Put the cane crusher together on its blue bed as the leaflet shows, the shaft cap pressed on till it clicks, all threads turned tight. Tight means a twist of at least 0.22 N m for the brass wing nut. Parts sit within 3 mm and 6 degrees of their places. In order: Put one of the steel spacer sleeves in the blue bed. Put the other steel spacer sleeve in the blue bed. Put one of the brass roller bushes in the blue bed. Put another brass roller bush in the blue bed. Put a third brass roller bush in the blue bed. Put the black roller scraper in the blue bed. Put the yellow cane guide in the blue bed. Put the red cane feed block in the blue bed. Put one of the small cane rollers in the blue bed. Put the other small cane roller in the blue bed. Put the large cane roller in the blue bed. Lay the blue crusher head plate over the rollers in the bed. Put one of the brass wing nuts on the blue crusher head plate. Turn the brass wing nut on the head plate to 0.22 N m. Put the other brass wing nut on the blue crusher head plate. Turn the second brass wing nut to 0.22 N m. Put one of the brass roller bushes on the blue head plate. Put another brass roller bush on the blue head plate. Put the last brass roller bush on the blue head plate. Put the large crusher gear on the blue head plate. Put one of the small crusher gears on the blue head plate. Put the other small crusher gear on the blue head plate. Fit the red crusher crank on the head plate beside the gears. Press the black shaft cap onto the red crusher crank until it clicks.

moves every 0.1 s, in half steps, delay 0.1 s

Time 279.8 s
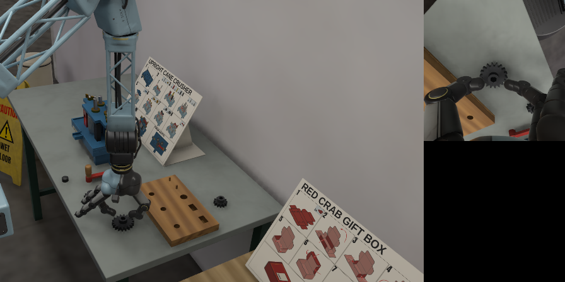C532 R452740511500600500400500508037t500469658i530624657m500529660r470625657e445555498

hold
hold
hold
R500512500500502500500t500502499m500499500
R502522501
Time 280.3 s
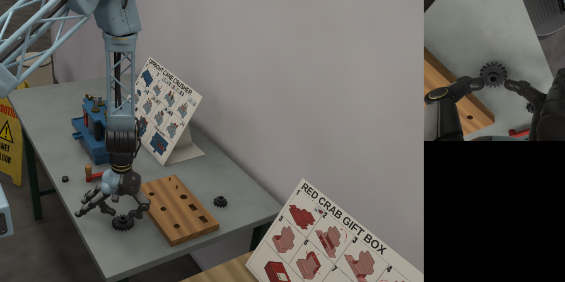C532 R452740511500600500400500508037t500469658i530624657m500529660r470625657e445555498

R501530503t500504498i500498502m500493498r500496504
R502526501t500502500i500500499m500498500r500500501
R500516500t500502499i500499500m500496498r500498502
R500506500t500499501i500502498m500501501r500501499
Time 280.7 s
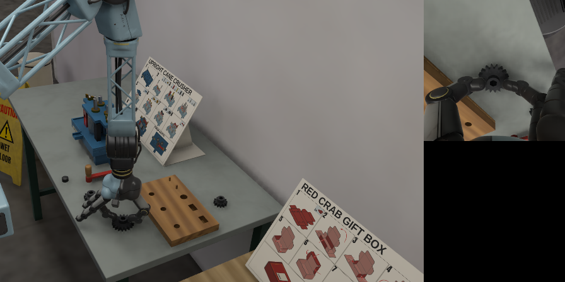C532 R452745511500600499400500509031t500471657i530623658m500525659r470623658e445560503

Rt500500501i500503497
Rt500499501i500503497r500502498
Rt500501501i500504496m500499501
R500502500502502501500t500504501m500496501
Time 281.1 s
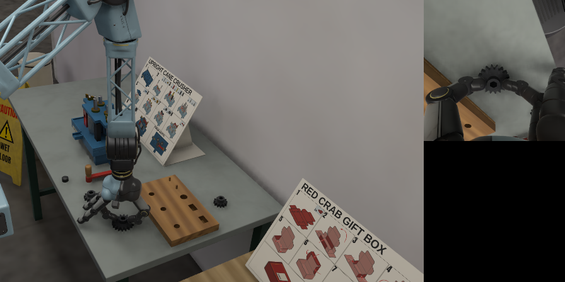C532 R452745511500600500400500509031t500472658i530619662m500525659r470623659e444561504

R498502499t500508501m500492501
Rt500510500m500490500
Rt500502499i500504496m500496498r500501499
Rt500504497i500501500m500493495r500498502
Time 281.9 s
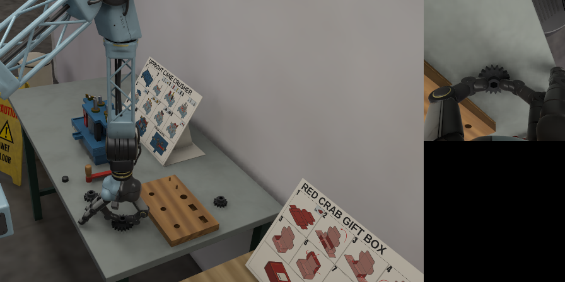C532 R452746511500600500400500509018t500477656i530615665m500519658r470614666e444561504

Ri500493505r500497502
Ri500495503m500486494
Rr500496502
R500500500
R499488502i500496502r500496502
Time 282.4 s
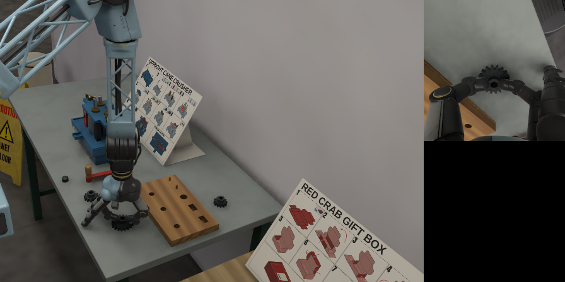C532 R452745511500600500400500509018t500478657i530607671m500519659r470608670e444561504

R498472508500502500500i500495503r500495503
R490448526500506500500t500509496i500495503r500494503
R481428547500512500500i500495502
R474420563500516500500
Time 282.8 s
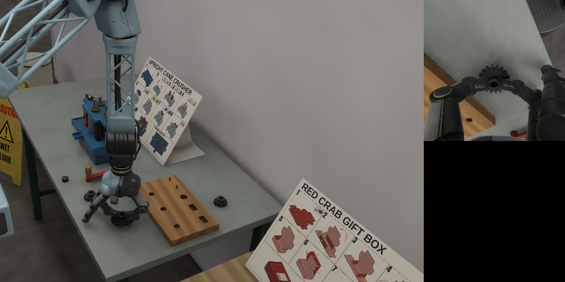C532 R451740514500600500401500511018t500478658i530602673m500519660r470602673e444556499

R471422573500518500500i500498501r500497501
R470426579500518500500i500496502r500497501
R469428581500520500500
R466430582501520503500i500497501r500497501
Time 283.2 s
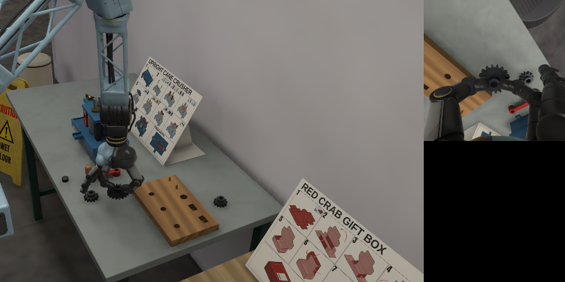C532 R445725528501600500403501523018t500478658i530599675m500519660r470597675e440545491

R465432584501520503500
R467434585500520500500
R466436586500522500500
R465438588500522500500
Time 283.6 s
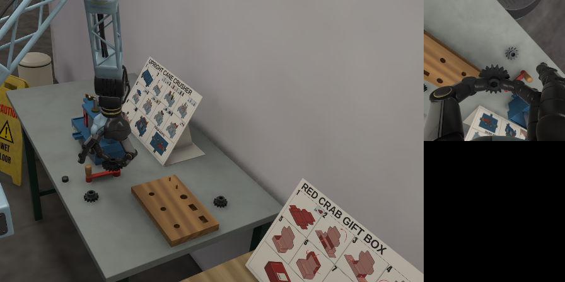C532 R438711545500600500407500537018t500478658i530595676m500519660r470594676e433539490

R465440588502522501500
R466442591502522501500
R464442590500522500500
R464444590500522500500
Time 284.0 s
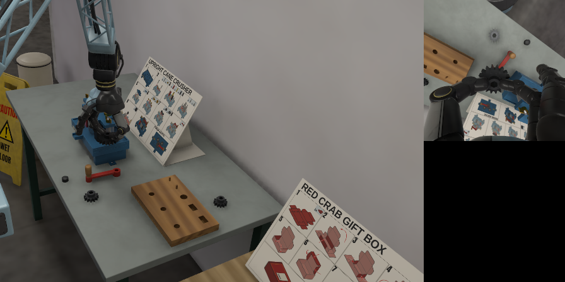C532 R431698563501600500414500552018t500478658i530596676m500519660r470594676e426537492

R463446592500522500500
R464450594502522501500
R463452596502522501500
R463456596500524500500
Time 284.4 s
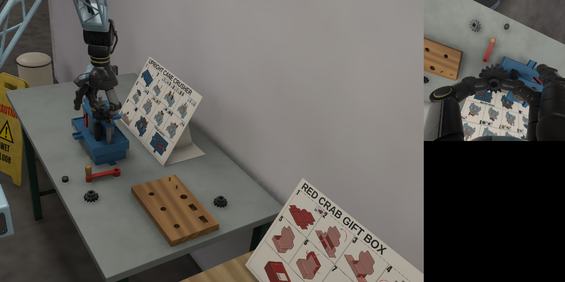C532 R423688582500600500424500565018t500478658i530596676m500519660r470594676e419538499

R460462597500524500500
R459474599500524500500
R462486598502524501500
R466508586502520501500
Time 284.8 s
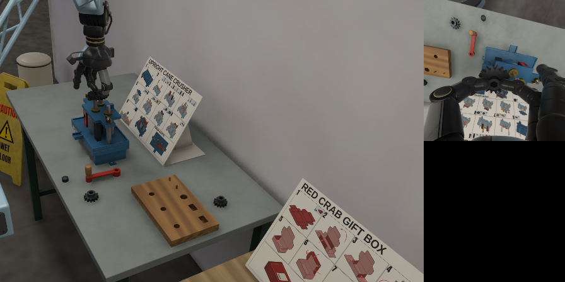C532 R415680602500600499436501577018t500478658i530596676m500519660r470594676e413543508

R474530568503516499500
R486540538501510498500
R496536516
R499518502
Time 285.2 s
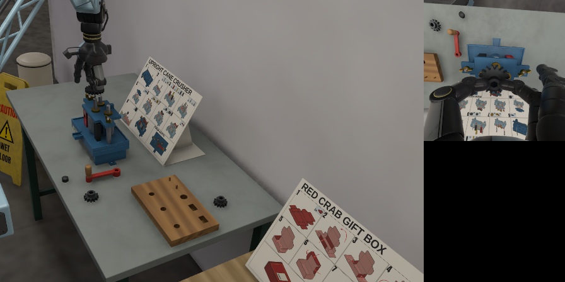C532 R409685616500600499446501584018t500478658i530596676m500519660r470594676e409552519

R501506498
hold
hold
hold
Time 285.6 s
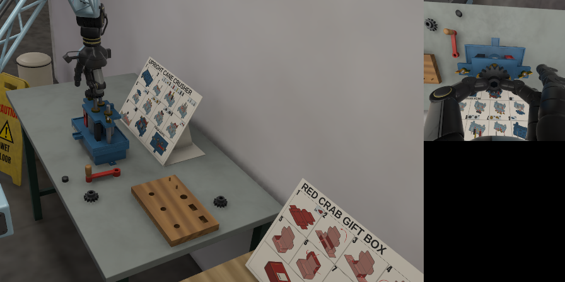C532 R409688617500600500446501584018t500478658i530596676m500519660r470594676e409554521

hold
hold
R501496498
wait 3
Ri500508496m500486492r500506497
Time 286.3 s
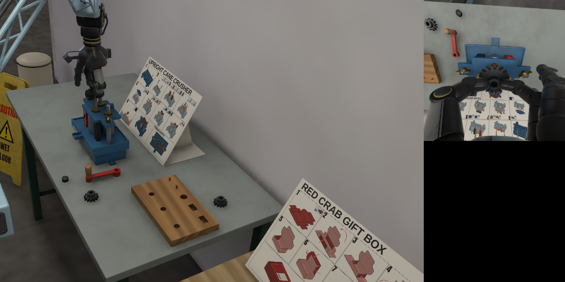C532 R409688617500600500446500584018t500478658i530596676m500519660r470594676e409554520

Ri500510495r500510495
Ri500510495
Ri500509494r500509495
Ri500509494r500509494
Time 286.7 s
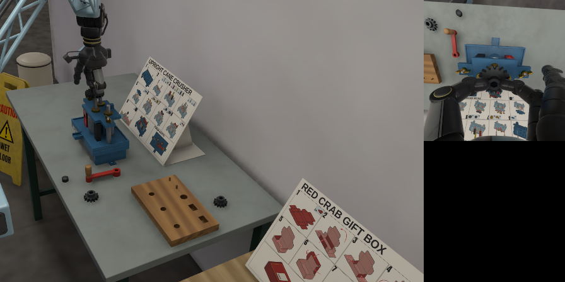C532 R409688617500600500446500584018t500478658i530605671m500519660r470603672e409554520

Ri500509494r500509494
Ri500509494r500509494
Ri500509493r500509494
hold
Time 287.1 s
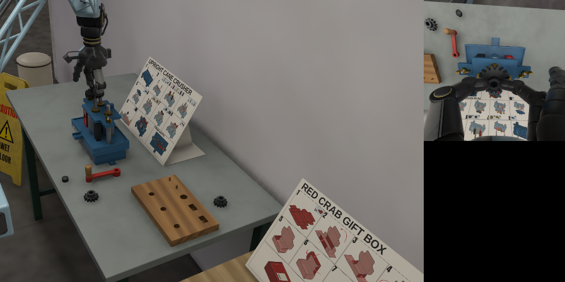C532 R409688617500600500446500584018t500478658i530616664m500519660r470613665e409554520

hold
hold
R500500500500502500500
R500502500
R500506500
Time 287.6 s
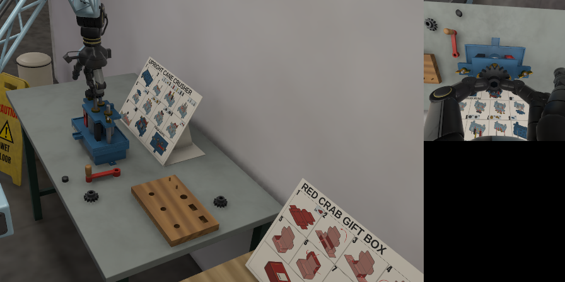C532 R409688617500600500446500584018t500478658i530621660m500519660r470618662e409554520

R500508500
R500510500
R500510500
R500508500
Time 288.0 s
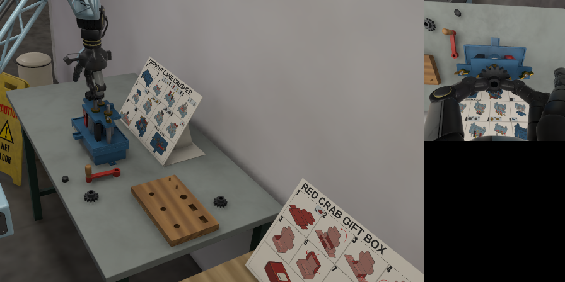C532 R409690617500600500447500585018t500478658i530621660m500519660r470618662e409555521

R501508498
R501508498
R501510498
R498510499
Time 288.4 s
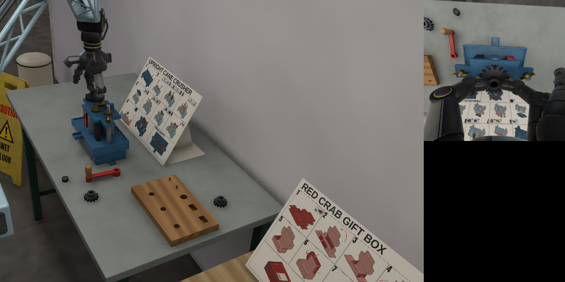C532 R409692617500600500447500585018t500478658i530621660m500519660r470618662e410556522

R498510499
R498510499
R501510498
R501510498
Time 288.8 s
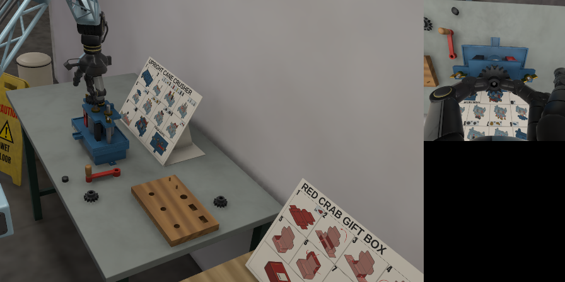C532 R409695617500600500447500585018t500478658i530621660m500519660r470618662e410557523

R501508498
R498508499
R498508499
R500510500
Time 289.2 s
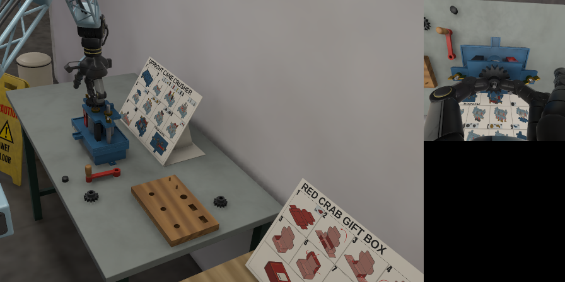C532 R409697617500600500447500585018t500478658i530621660m500519660r470618662e410558524

R501510498
R501510498
R498508499
R500510500
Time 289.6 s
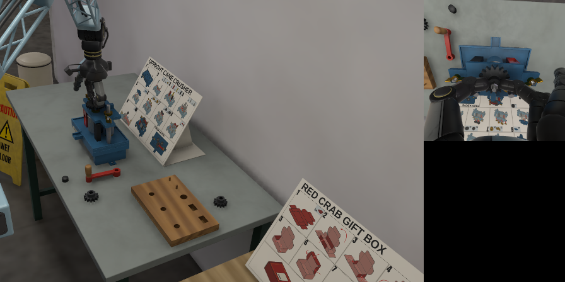C532 R409700617500600500447500585018t500478658i530621660m500519660r470618662e410560525

R500510500
R501510498
R500506500
hold
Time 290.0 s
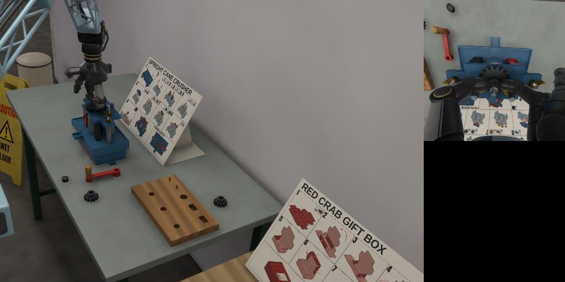C532 R409702617500600500447500585018t500478658i530621660m500519660r470618662e410561526

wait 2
Rt500504498i500501499m500493496r500503498
Rt500499500i500499500m500499500r500499500
Ri500500501m500501500r500499500
R501500498t500499500i500500501
Ri500500501
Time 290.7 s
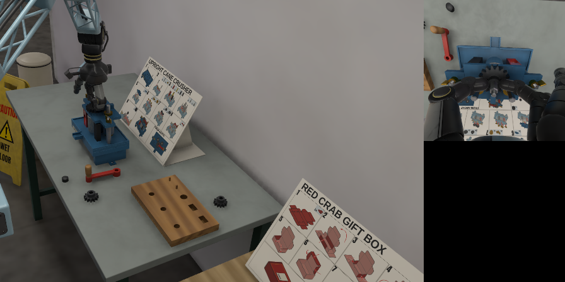C532 R409703617500600500447500585021t500476658i530622659m500520660r470618662e410561526

R501498498t500499500i500500499m500501500
Rt500495500i500499500m500505500r500501500
R498494499t500490502i500502498m500509500r500503499
R498480499t500492500i500502498m500509500r500503498
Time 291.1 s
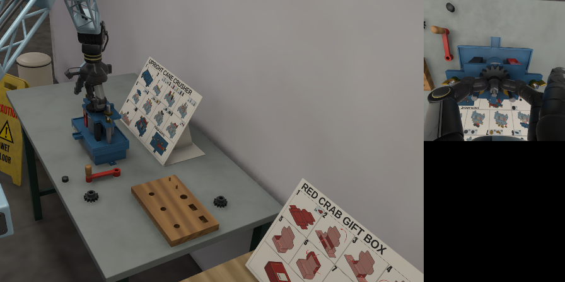C532 R409702617500600500447500585026t500474658i530618663m500523660r470619661e410561526

R501460498t500496500i500503497m500505500r500504497
R517436489i500503497m500501500r500503497
R536422476i500504497r500503497
R562436461r500502498
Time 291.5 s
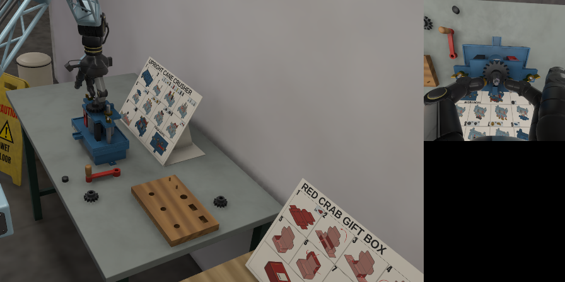C532 R411693615501600500447500585038t500469658i530616664m500530660r470623658e410557523

R582464451
R593492444i500505496
R595504443i500505496
R594514442i500504496
